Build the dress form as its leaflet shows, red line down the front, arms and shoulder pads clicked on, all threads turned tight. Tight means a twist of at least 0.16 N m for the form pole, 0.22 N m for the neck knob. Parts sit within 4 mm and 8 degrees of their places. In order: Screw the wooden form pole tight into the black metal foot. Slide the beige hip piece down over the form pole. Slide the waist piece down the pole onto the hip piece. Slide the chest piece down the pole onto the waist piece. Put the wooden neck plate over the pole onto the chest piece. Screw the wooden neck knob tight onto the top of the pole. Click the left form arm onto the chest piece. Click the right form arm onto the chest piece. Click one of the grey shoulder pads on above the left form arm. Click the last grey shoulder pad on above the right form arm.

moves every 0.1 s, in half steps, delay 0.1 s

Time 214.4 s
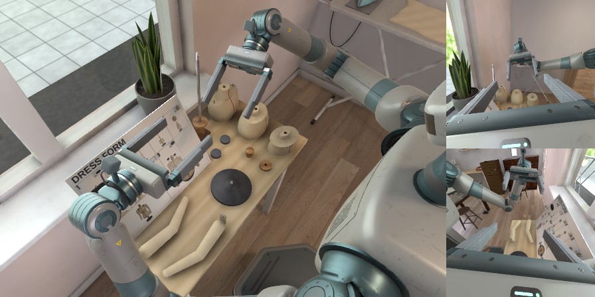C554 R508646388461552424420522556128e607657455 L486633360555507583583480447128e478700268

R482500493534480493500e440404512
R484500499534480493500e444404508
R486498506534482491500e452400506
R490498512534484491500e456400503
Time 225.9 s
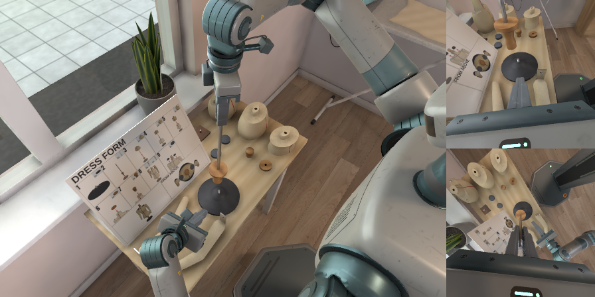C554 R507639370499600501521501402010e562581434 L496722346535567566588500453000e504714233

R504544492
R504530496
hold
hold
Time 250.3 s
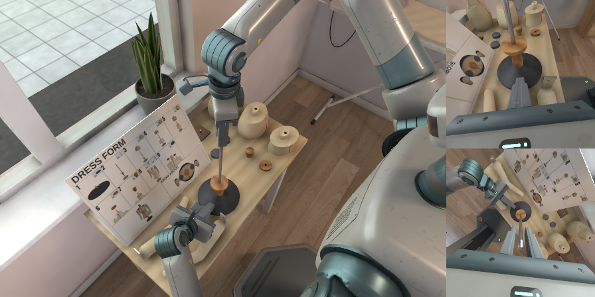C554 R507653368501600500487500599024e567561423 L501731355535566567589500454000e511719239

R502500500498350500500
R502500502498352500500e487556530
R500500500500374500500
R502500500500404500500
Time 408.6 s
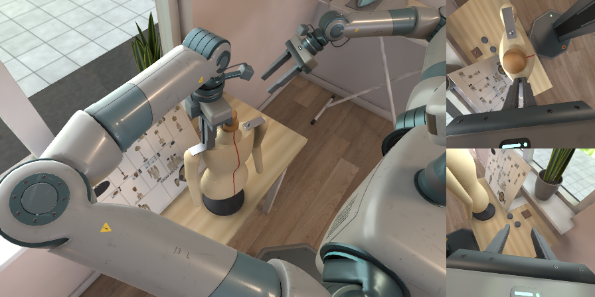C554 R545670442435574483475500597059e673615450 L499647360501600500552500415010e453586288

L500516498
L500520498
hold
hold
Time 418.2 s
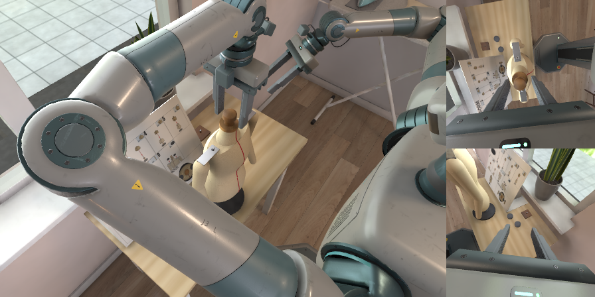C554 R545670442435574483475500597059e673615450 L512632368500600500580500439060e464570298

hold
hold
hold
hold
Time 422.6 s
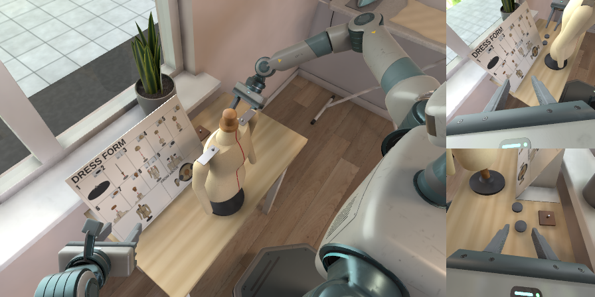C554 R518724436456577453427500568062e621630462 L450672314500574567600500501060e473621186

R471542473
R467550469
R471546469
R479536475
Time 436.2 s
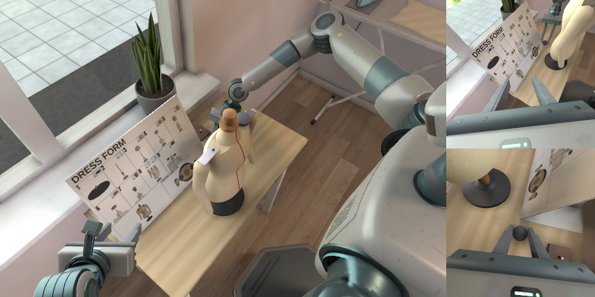C554 R502734411471585455416500554041e590628457 L450672313500574567600500501060e473621186

R512382506e530426509
R516366507e536414507
R514358500498502500500
R504358488498504500500
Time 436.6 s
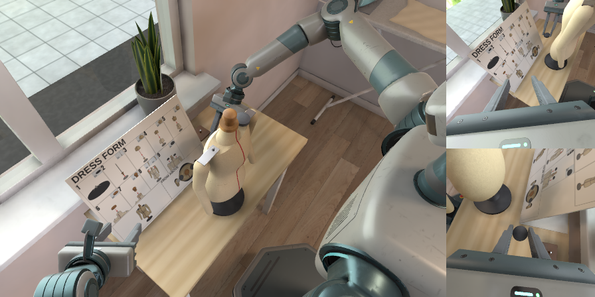C554 R504715412471585456416499555041e595617459 L450672313500574567600500501060e473621186

R491360472
R477364457e490416486
R466370447500502500500
R460372441500502500500
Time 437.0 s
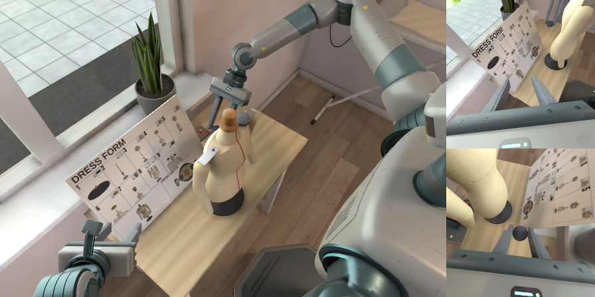C554 R502694408470585456417500556041e598604458 L450671314500574567600500501060e473622186

R456376434
R456378432500502500500
R458380429500502500500
R461382425e459424459
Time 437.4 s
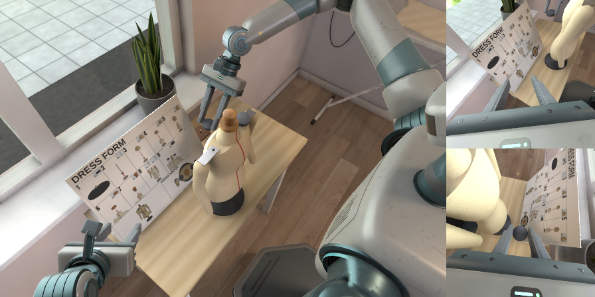C554 R495675398470585457418500557041e593591454 L450672313500574567600500501060e473621186

R463382421500502502500
R469382419500502500500
R475382415500504500500
R485384411
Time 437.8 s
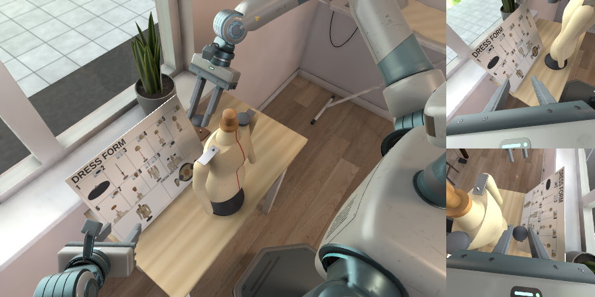C554 R490659387469585457419500558041e587579447 L450672313500574567600500501060e473621186

R497388408e482424449
R513394402498502502500e494422450
R529402399
R550422396498504502500
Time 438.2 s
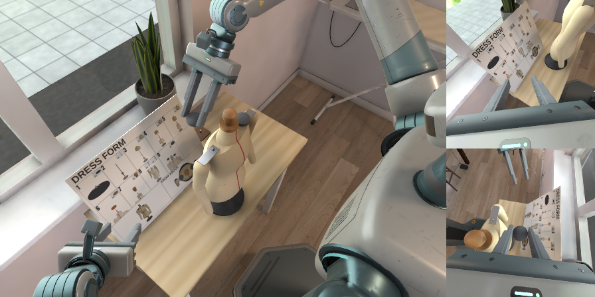C554 R488639371468585458420500560041e584567439 L450672313500574567600500501060e473621186

R566446398
R563492418
R552532442
R533552467
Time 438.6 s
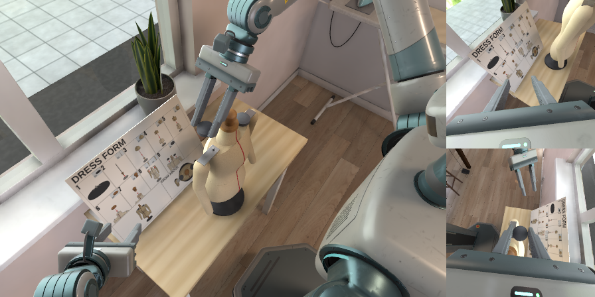C554 R497632356467585458421499561041e588555432 L450671313500574567600500501060e473621186

R518552487
R508534494e486502496
R506518498e490500494
Re494498494
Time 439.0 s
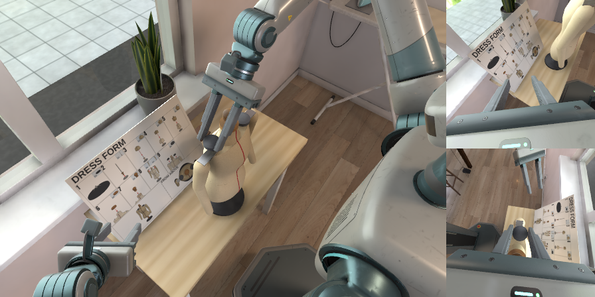C554 R500640354467584457421500561041e587555431 L450672314500574567600500501060e473621186

hold
hold
hold
hold
hold
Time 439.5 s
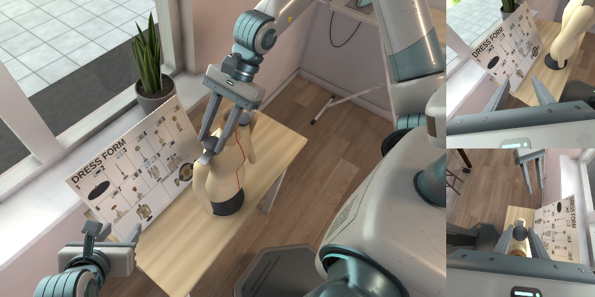C554 R500640353467584458421500561041e586554430 L450672313500574567600500501060e473621186

R506506502502500500500
R508512502
R510520502
R508522502
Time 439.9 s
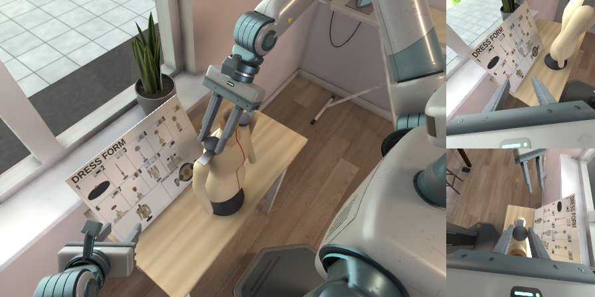C554 R500641354467585458421499561041e586554430 L450672313500574567600500501060e473621186

R506524502
R504524502
R502524500
R504524500
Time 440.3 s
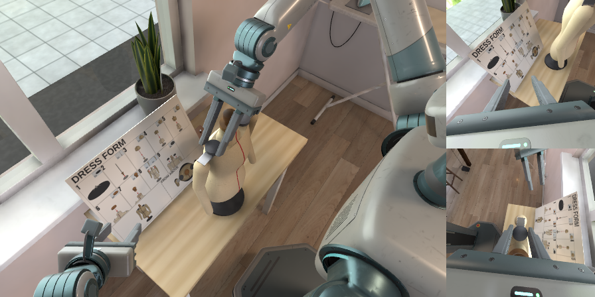C554 R501645354467585458421499561041e585555430 L450671313500574567600500501060e473621186

R504520502
hold
R502514502
R504508502
R504502502
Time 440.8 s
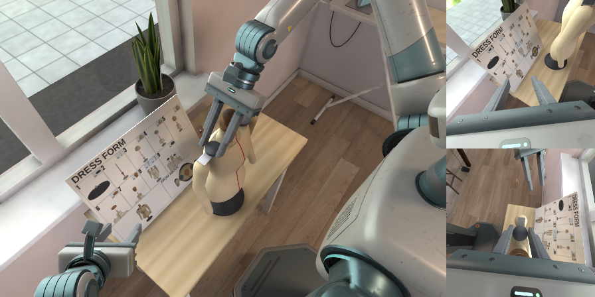C554 R501645354467584458421499561041e585555431 L450671313500574567600500501060e473621186

R504498502502500498500
R504496502
hold
hold
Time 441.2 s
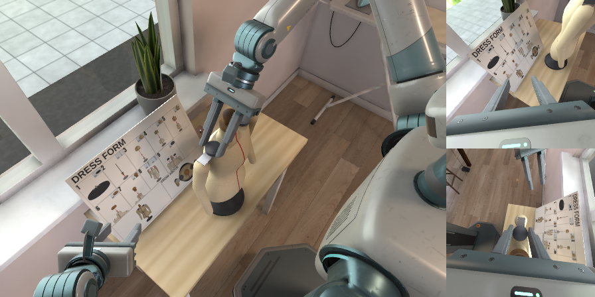C554 R501645354467585458421500561041e585555431 L450672313500574567600500501060e473621186

hold
R502496502502500500517
hold
hold
hold
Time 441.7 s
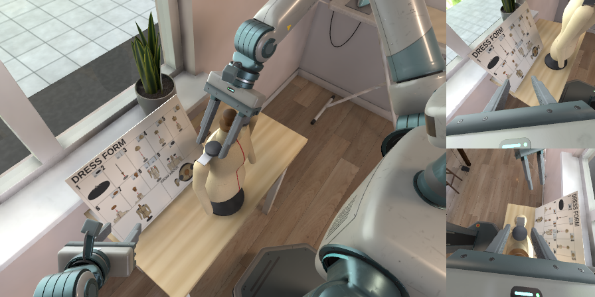C554 R501645354467585458421499561058e585555430 L450671313500574567600500501060e473621186

hold
hold
R510480506
R516458515
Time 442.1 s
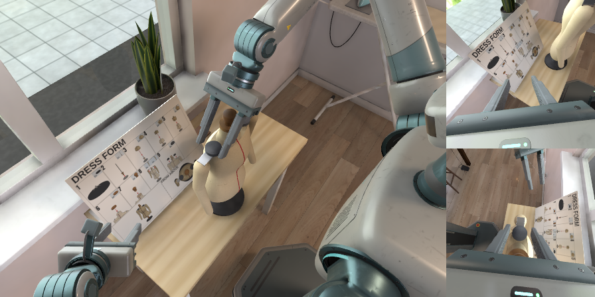C554 R501645354467585459421499561058e585555430 L450672313500574567600500501060e473621186

R523430523
R529412531
R537402541e571496522
R546398550e579498525
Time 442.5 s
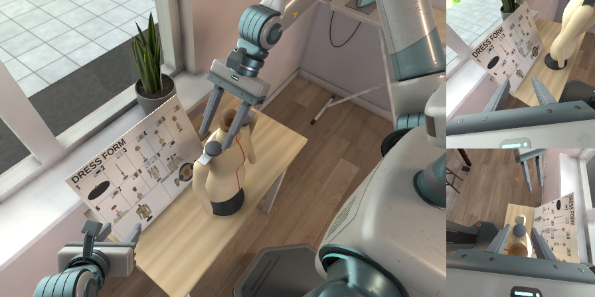C554 R503637357467585459421499561058e591554432 L450672313500574567600500501060e473621186

R558406562e591506531
R570418574e601516535
R579436587e607528540
R585450593e607536540
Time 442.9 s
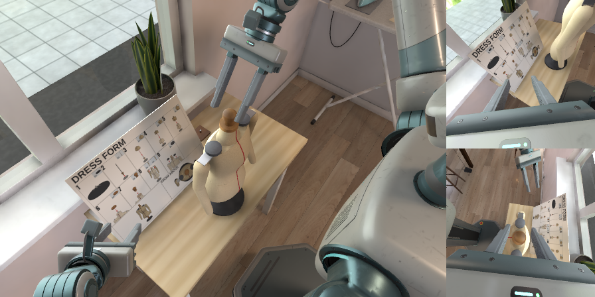C554 R509624364467585459421499561058e605554437 L450671313500574567600500501060e473621186

R581464593e599540537
R573474587e587540531
R558482570500500498500
R540488551
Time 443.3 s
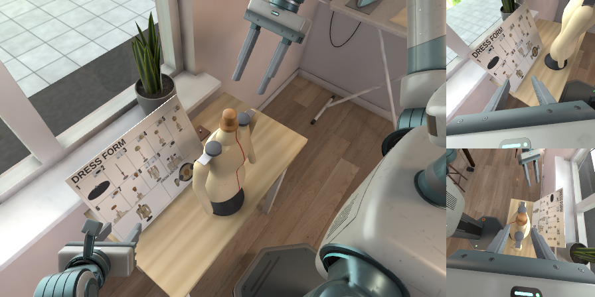C554 R521616379467585459421499561058e622560443 L450671314500574567600500501060e473621186

R525492529
hold
hold
hold
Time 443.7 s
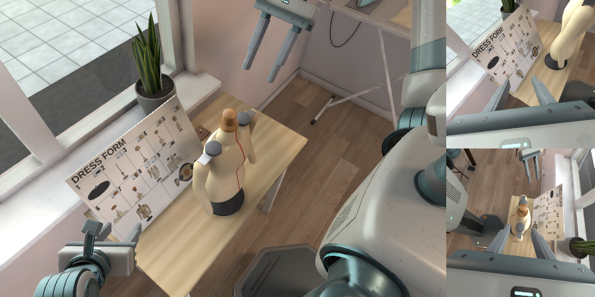C554 R527614387467585458421500561058e628563445 L450672314500574567600500501060e473621186

hold
hold
hold
hold
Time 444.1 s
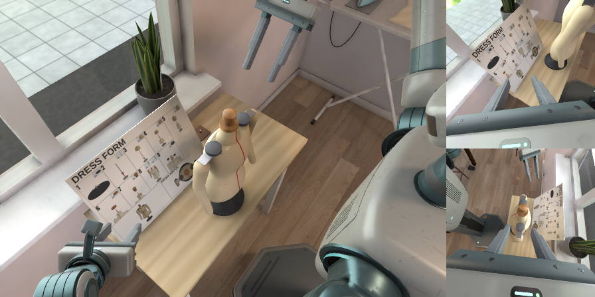C554 R527614387468585459421500561058e628563445 L450671313500574567600500501060e473621186

hold
hold
hold
hold
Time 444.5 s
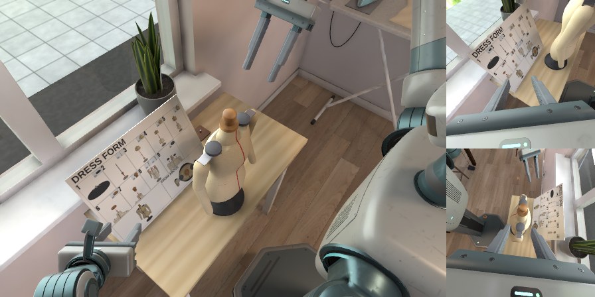C554 R527614387468585459421500561058e628563445 L450671314500574567600500501060e473621186

done
